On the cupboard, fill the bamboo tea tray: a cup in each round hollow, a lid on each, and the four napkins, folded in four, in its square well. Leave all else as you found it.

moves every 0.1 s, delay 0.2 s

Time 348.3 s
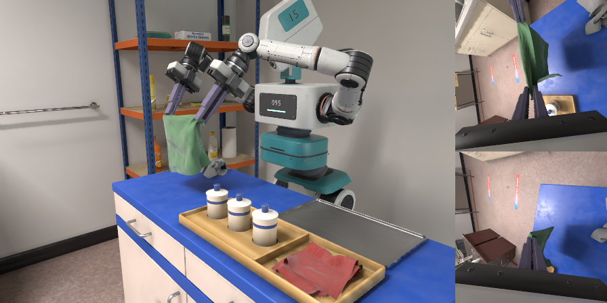C515 R451544532468580449565558549002e472497641 L480544492443580483566557549011e588508480

R484502488499501503500 L484505487498499502500
R480503486499501503500 L480507485498500502500
R480501486499501503500 L480506486498500502500
R481500486499502503500 L480505486498500503500
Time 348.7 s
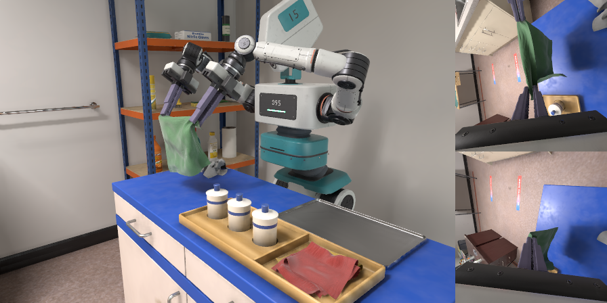C515 R447545528466579449564559548002e471498639 L476546489442579481565559548011e586509480

R481501486499502503500 L481506485498499503500
R481501485499501503500 L481506485498499502500
R481502486499501504500 L480505486498499502500
R481501486499501504500 L480505486497500502500
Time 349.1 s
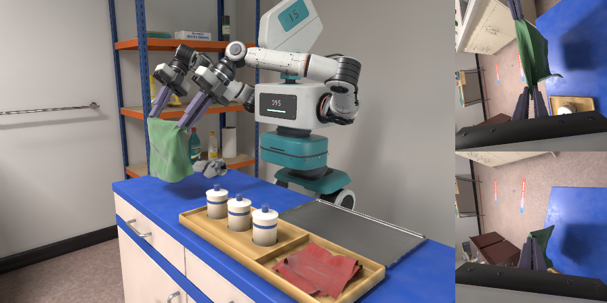C515 R439545523462577449563562546002e471500632 L468548484439577480563562547011e581512481

R481501486499501503500 L481506485497500503500
R481501485499501503500 L480506485
R481501486499501503500 L480506485498499502500
R481501486499501503500e503504484 L481505486498499502500
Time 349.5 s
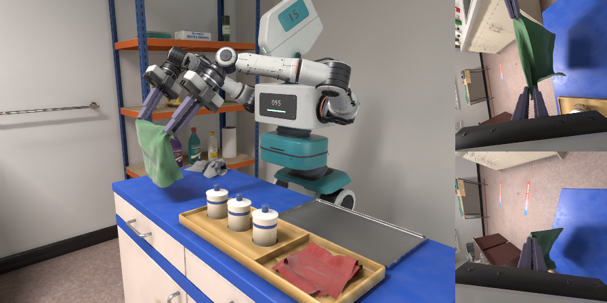C515 R430546516458574448561566545002e470502626 L458551477437574476560566545011e575514482

R481501486499501503500 L481505486498500503500
R481501486499501504500 L481505486497500503500
R481501486499501504500 L480506486
R481500486499501503500 L480505486498499502500
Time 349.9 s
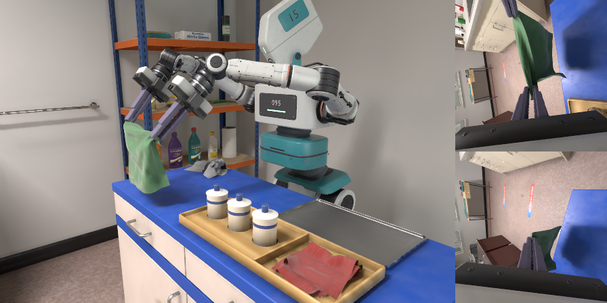C515 R422547510454572448558569543002e471505618 L450553470435571474558569544011e569517484

R482501487499501503500 L482505487498499503500
R489501492499501502500 L490503492
L497501497
hold
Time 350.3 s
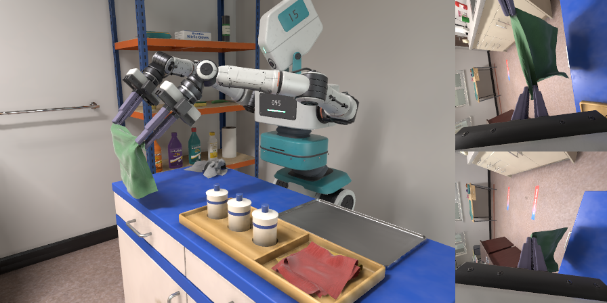C515 R414547504451570448556571542002e472509610 L442556465433569472556571542011e562521488

hold
hold
hold
hold
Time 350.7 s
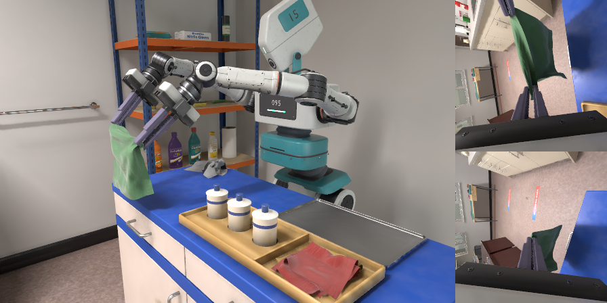C515 R414547504450569448556572541002e473510609 L441556464433568472555572542011e561521488

hold
hold
hold
hold
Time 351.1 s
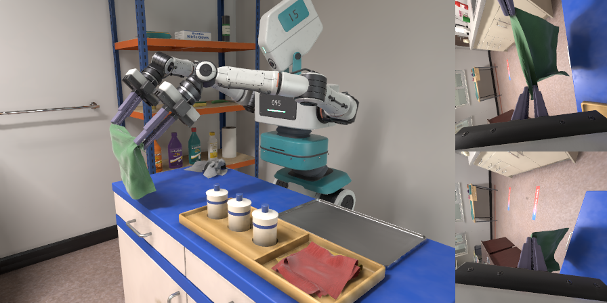C515 R413547504450569448556572541002e473510609 L441556464433568472555572542011e561521488

hold
hold
hold
hold
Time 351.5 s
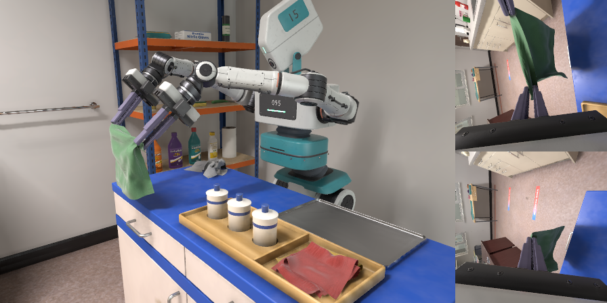C515 R413547504450569448556572541002e473510609 L441556464433568472555572542011e561521488

hold
hold
hold
hold
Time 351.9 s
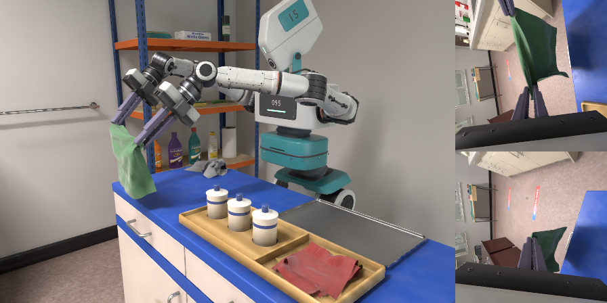C515 R413547504450569448556572541002e473510609 L441556464433568472555572542011e561521488

hold
hold
hold
hold
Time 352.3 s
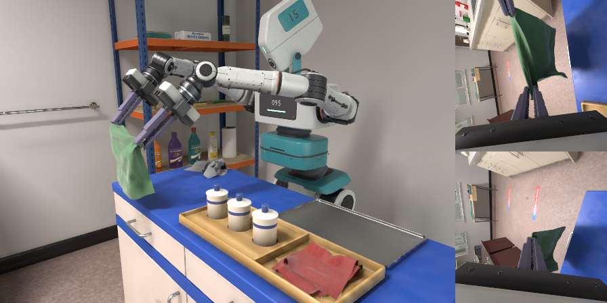C515 R413547504450569448556572541002e473510609 L441556464433568472555572542011e561521488

hold
hold
hold
hold
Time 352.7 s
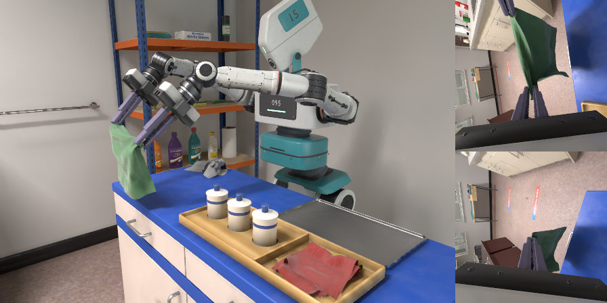C515 R413547504450569448556572541002e473510609 L441556464433568472555572542011e561521488

hold
hold
hold
hold
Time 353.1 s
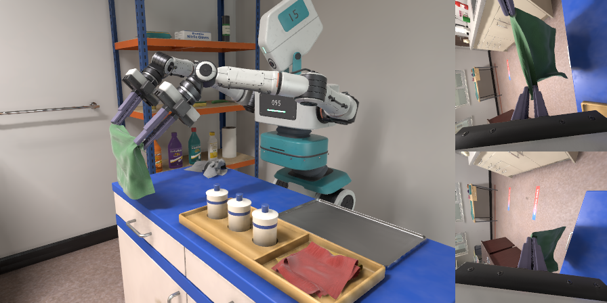C515 R413547504450569448556572541002e473510609 L441556464433568472555572542011e561521488

hold
hold
hold
R499509500 L500510501
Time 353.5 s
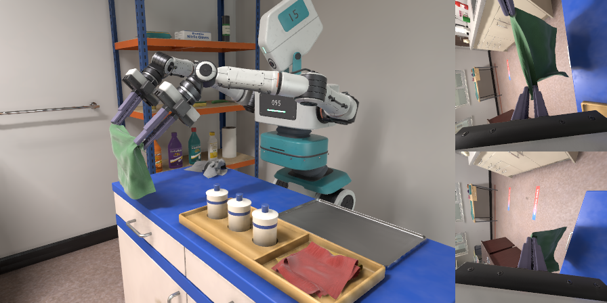C515 R413547504450569448556572541002e473510609 L441556464433568472555572542011e561521488

R499519501 L499519502
R499523502 L498523503
R499521502 L499522504e500504498
R499519503 L499520504
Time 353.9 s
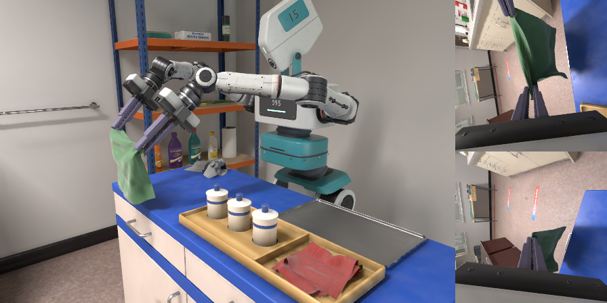C515 R413552504450569448556572541002e472511610 L441561465433568471555572542011e561523487

R499519503 L498518503
R498519504 L497519504500501499500
R497518505 L496518506
R496517506 L495517507499500500500
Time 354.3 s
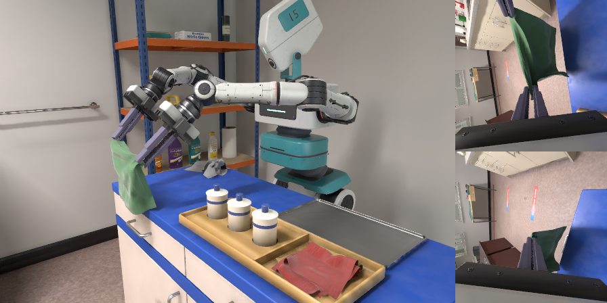C515 R413561505450569448556572541002e469513612 L440570466433568472555572542011e561525486

R495516507 L495517507
R496517508 L495517507
R495516508 L495515507
R495515507 L495514506
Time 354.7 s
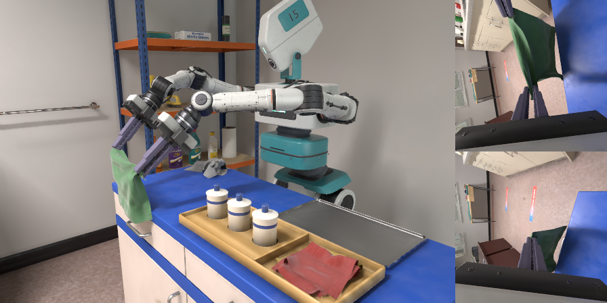C515 R411568508450569448556572541002e467516614 L438578469433568471556572541011e559528487

R496515507 L496515505
R498515506e498501504 L497514504
R500514504 L498512504
R502513503 L501512503
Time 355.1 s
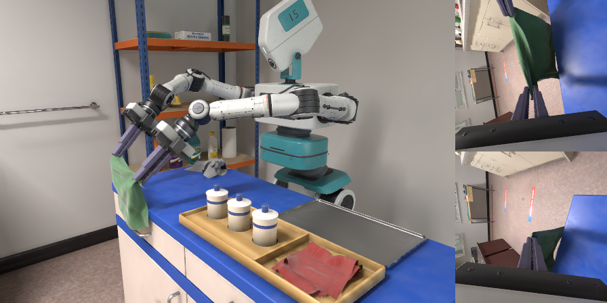C515 R409575511450569448556572541002e465518617 L436584472433568471556572541011e557531489

R503514504501500499500 L502512502501500499500
R504513504 L502511502
R505513504 L503511503
R506512505500500499500 L504511504501500499500
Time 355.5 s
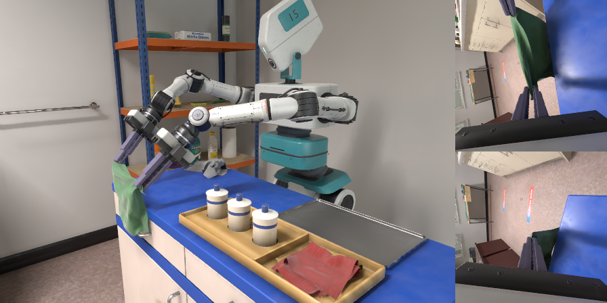C515 R410581513450570448556571542002e464519618 L437589473434569472556571542011e556534489

R507512507501500499500 L505510504
R508512508501500499500 L505509505
R509511507 L505509505
R509510507501500499500 L506508506501500499500
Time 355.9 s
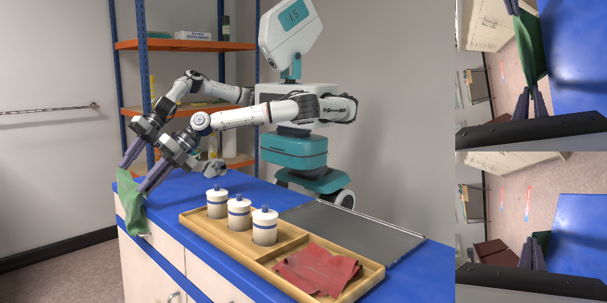C515 R413587515451570449557570542002e464519620 L438594475434570472557570542011e557535488

R508510508 L506507505
R505506505 L504504503
hold
L500500500
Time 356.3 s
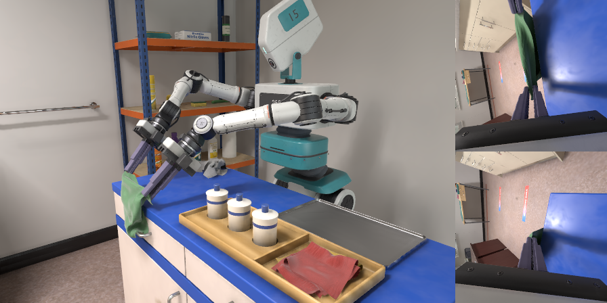C515 R416591518452571449558570543002e463519623 L441597477435571473558570543011e558536487

hold
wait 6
R504504503 L502501502
R509508507500500499500 L505501504500500499500
R510509509e495507510 L507501505501500499500
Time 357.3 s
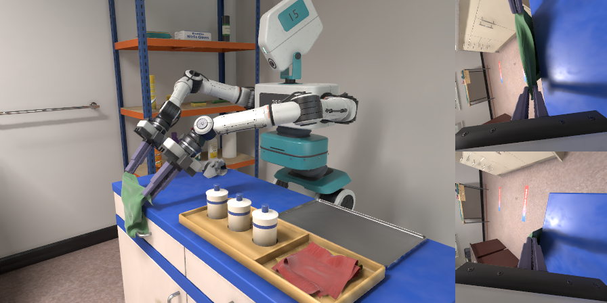C515 R416591519452571449558569543002e463519623 L441598477435571473558570543011e558536486

R510508509501500499500e495508510 L508502506501500499500
R512508508 L509502506501500499500
R513506508501500499500 L510502507501500498500
R513506509 L510502508
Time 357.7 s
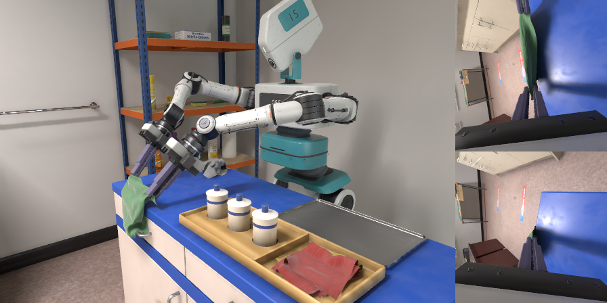C515 R421595522453572450559568543002e461521626 L444598479435572473558569544011e560535485

R513505510501500499500 L510502508501500499500
R514504511501500498500 L512501508501500499500
R516503510501500498500 L514501509501500498500
R517503511501500498500 L515501510501500498500
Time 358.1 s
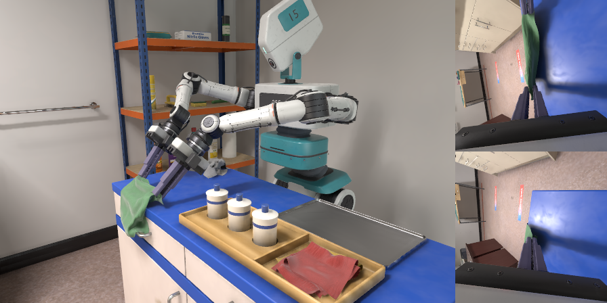C515 R426597526454573451559567544002e461521629 L448599483437573474560567544011e562534484

R517503511 L516502511501500498500e509493496
R518503512501500499500e501495507 L518502511e510493495
R519503513502500498500e501494506 L519501512501500498500e510494495
R520502512e501495506 L520501512502500498500
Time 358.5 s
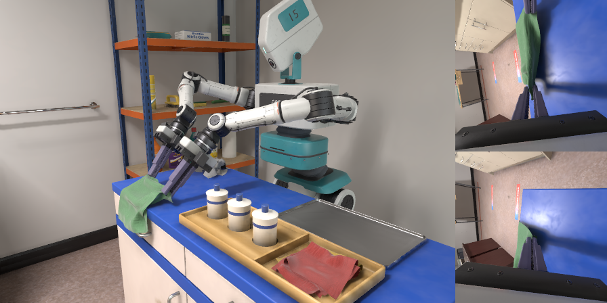C515 R434599530455575451561565545002e460521633 L455599487439575475561565545011e566532482

R520503512501500498500 L520501513502500498500
R519503512502500498500 L519501512
R519501512 L519501512501500498500
R520501513501500499500 L520501512501500498500
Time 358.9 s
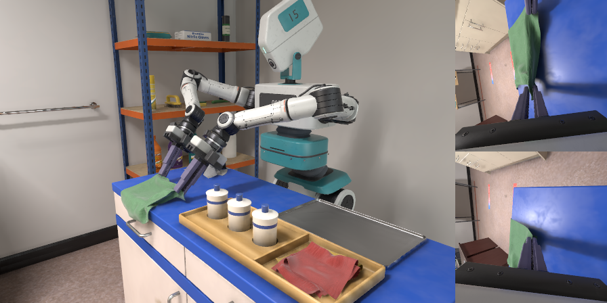C515 R441600535457577452562564546002e461519636 L462600492440577477562563546011e571530479

R521501513501500498500 L521501514501500498500
R522501514501500498500 L522501514
R523502514502500498500e502495504 L522501514502500499500e509495496
R522502514e502494502 L522501513502500498500
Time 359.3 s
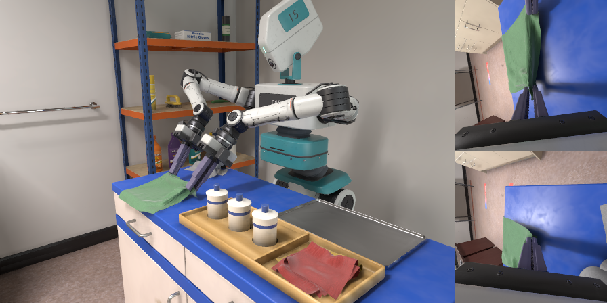C515 R451600542459579454564561547002e461518639 L472600498442578478564561547011e575529477

R520501513501500499500 L520502513
R516502510501500498500 L516502511501500498500
R512502507 L512502507501500498500
R508503505501500499500 L508503505
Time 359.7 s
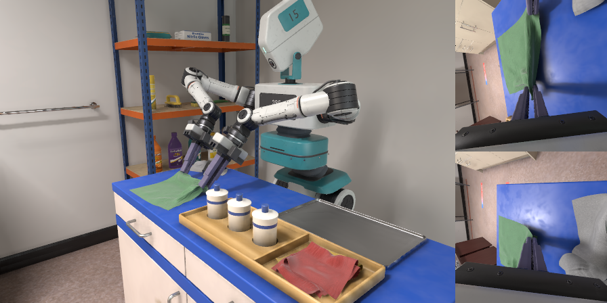C515 R461601548460580455565559548002e461516641 L482601504443580479565559548011e579528476

R505505503502500499500 L505505504501500499500
R503508502 L503506502
R502509501501500499500 L502507501501500499500
R501506501
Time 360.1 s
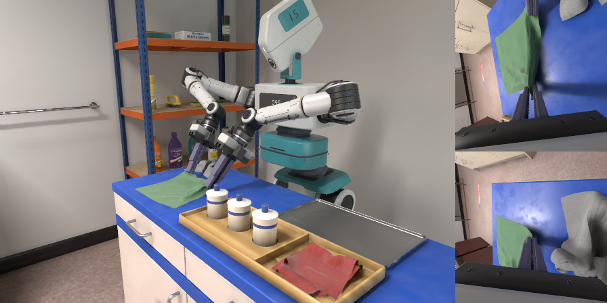C515 R465602550462581456566557549002e461516641 L486602506445581480566557549011e580528475

L500502500
hold
hold
hold
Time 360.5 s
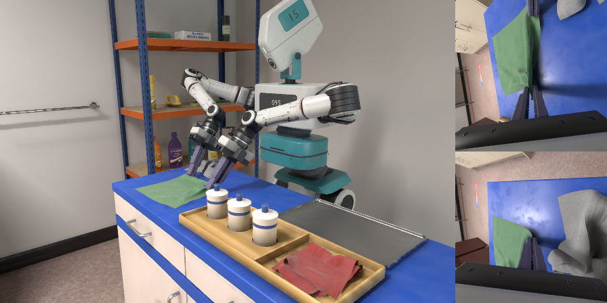C515 R465605550463582457566556550002e461518641 L486604507446582481567556550011e580529475

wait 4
R499499499500500500508 L498499498500500500510
R497498497500500500516 L496498497500500500517
R497498497 L496497497
R499497499500500500520 L498496499500500500514
R501495501 L502493500
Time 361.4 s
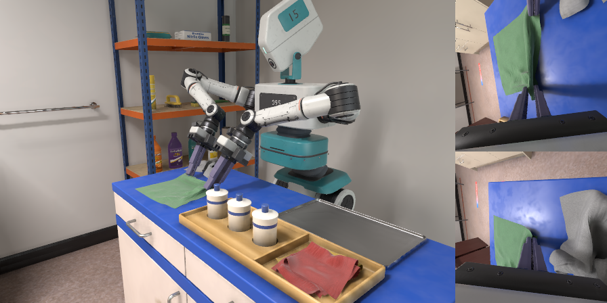C515 R464604549462582457566556550002e461517640 L485603506446582481567556550026e580529475

R502492503500500500507 L506489501500500500503
R502489504 L508486502
R501488504501500499505e504490506 L507485502500500499503
R499487501505501495500e506485501 L505486503503500496500
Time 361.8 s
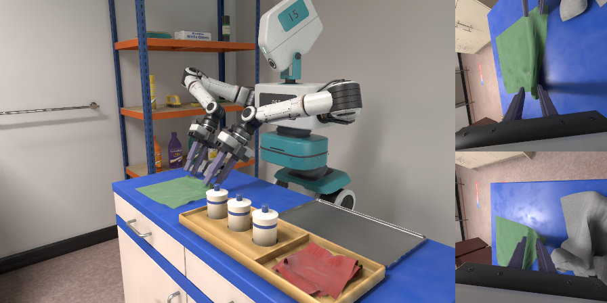C515 R465601550463582457566556550025e461516641 L486600506446582481567556550034e581527475

R497486498509501491505 L503488503507500492500
R496485495511501488500 L501489503509500490500
R496485494510501488500 L499490504509501490500
R498491496506500493500 L499493503506501494500
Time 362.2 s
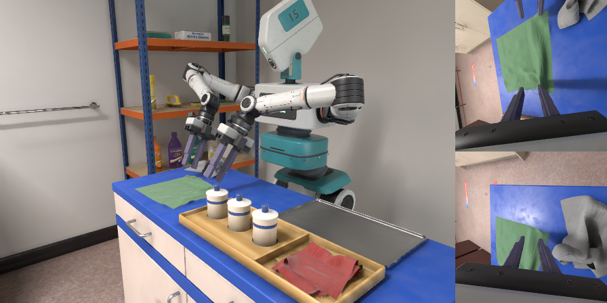C515 R464595550470589465572545553035e463511642 L488594507453587487571547553037e583524475

R500498499 L500497501502500498503
hold
R500500500
hold
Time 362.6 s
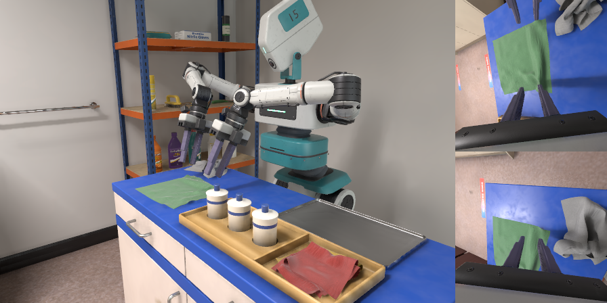C515 R463592549478594472575534556035e464510639 L488591508459591493574537556037e581523476

hold
hold
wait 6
R491501492503500496500 L492502498503500496500e491498504
R482503484505499492503 L484504496506499493500
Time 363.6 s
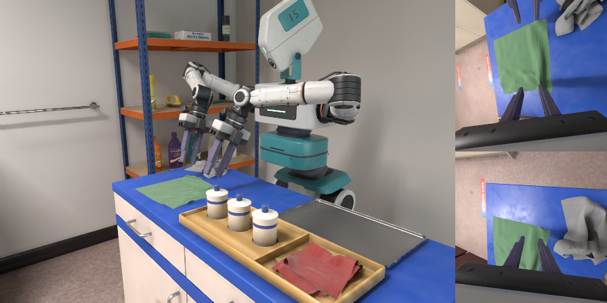C515 R463592549478593472575535556035e464510639 L488591508459591493574538556040e581523476

R479505482505498490500 L481506495507499492500
R482505483505498491504 L484506496508499491500
R484505485505498491500 L486506497508498491500
R486506487505498491500 L488507497507498492500
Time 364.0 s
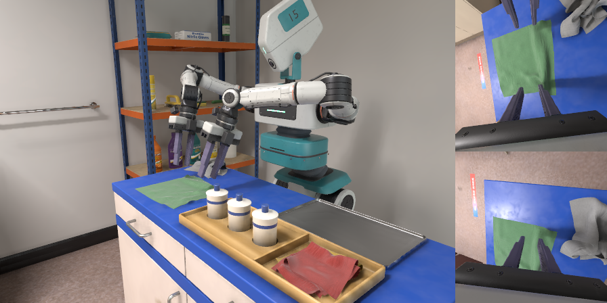C515 R457593544488597477577524559035e463514633 L483593506467594499576527559040e574523479

R489507491505499492500 L491508497507499492500
R493507493504499493500 L494508498507499492500
R495509496503499495500 L496509498504499495500
R496510498 L497510498502500498500
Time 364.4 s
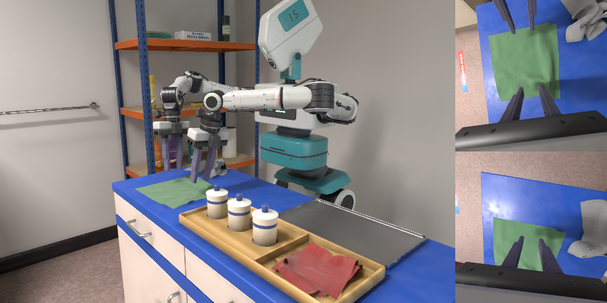C515 R451596538502599485578508562039e463521622 L478596505480598510578509562040e564528483

R498511498501500499500 L499511498
R498512498 L499512499500500499500
R498514499501500499500 L499514499500499499500
R498514499 L499513499501500499500
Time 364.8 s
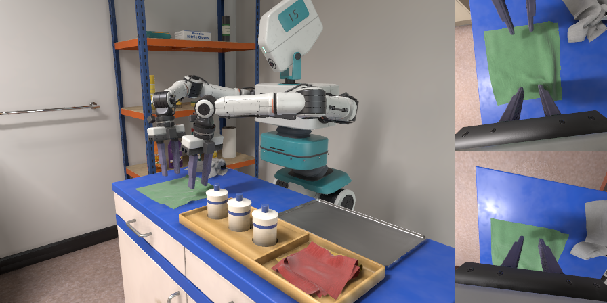C515 R450600537508599489577501563039e463525617 L476600505486598515578502563040e561531485

R500509499 L500508499
R500502500
L500500501
hold
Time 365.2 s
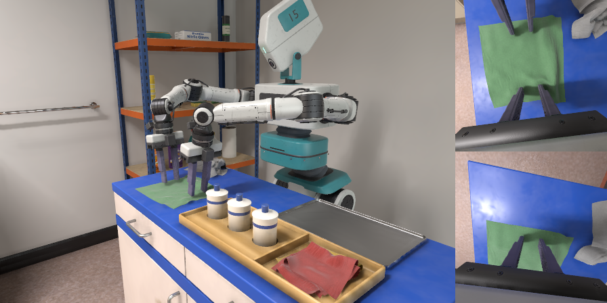C515 R449606536509599490577500563039e463528615 L476605504487598516578500563040e559534486

R500501500 L500501500
R500503499 L499503500
R501506499500500499500 L499506501
R501508499 L499508501
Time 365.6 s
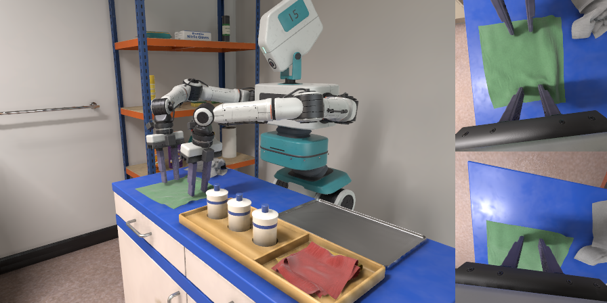C515 R449605536509599489577500563039e463528615 L476605504487598516578500563040e559534486

R501507500 L499507501
R501506500 L500505501
R500505500
hold
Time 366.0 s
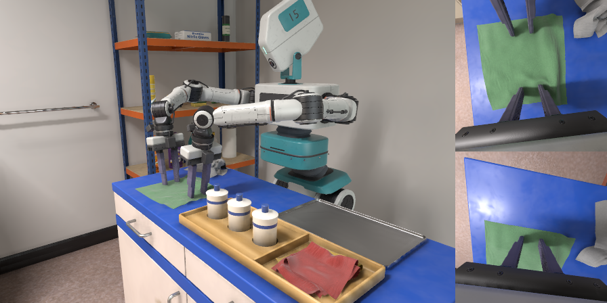C515 R449607536509599489577500563039e463529615 L475607505487598516578500563039e559535486

L500504500
R500504500
L500503500
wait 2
R500504501500500500490 L500503500500500500490
R500504501500500500490 L500503500500500500490
R500504501501500500490 L500503500500500500490
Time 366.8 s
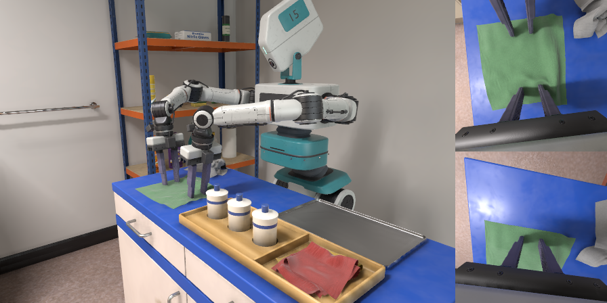C515 R449607536509599489578500563039e463529615 L475607505487598516578500563039e559535486

R500504500501500500490 L500503500500499500490
R500504500500500499497 L500503499500499500497
L500504499500500500500
hold
